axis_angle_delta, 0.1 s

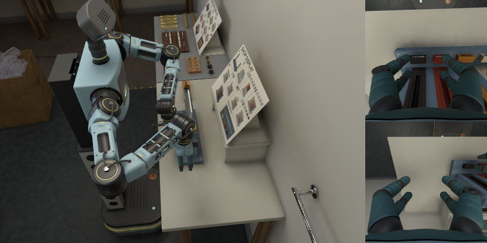R 352 -320 240, 0 0 -100, 0 100 0, 60, tips 19 -38 131, 19 38 131, -19 38 131, -19 -38 131. L 325 -84 109, 16 0 -99, 4 100 1, 60, tips 18 38 131, 19 -38 131, -19 -38 131, -19 39 131. Base. Camera 318 -976 1180, 3 68 -73, 100 -9 -4

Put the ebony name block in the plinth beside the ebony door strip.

right position: 0.0 0.1 0.0; rotation: -0.97 0.24 -0.01 0.2; gripper: 6.0; thumb: 0.0 0.0 0.0; index: 0.0 0.0 0.0; middle: 0.0 0.0 0.0; ring: 0.0 0.0 0.0
left position: -0.2 6.4 3.8; rotation: 0.37 0.70 -0.61 4.9; gripper: 6.1; thumb: 0.0 0.0 0.0; index: 0.0 0.0 0.0; middle: 0.0 0.0 0.0; ring: 0.0 0.0 0.1
